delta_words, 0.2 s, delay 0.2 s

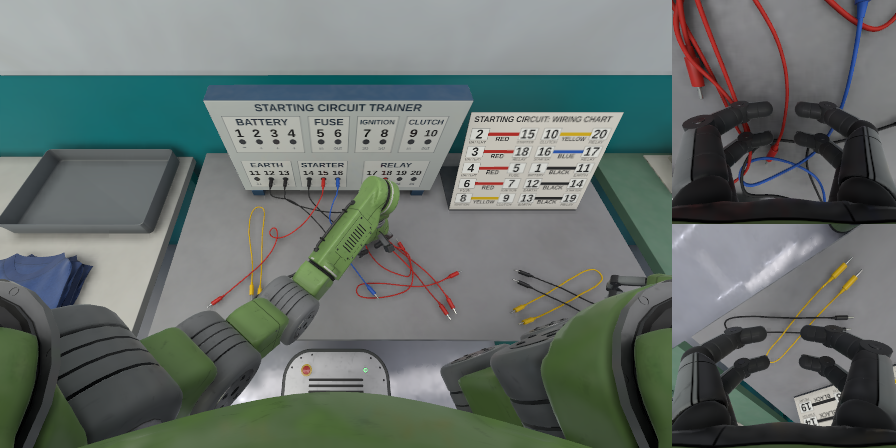R 638 617 145, 3 100 6, -88 0 48, 33, tips 19 -24 131, 18 24 131, -18 24 131, -18 -24 131. L 94 753 358, 0 100 -1, -88 0 -48, 21, tips 19 18 131, 18 -19 131, -18 -19 131, -18 19 131. Base. Head 0 60. Camera 1592, 0 87 50, 100 0 0

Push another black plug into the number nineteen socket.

R right 0 tipaway 0 close 1t500500500i500500500m500500500r500500500 L left 2 down 23 away 1 tipnear 1 cw 5 tipright 1 close 6t500498500i500505499m500504500r500495499 B500500500
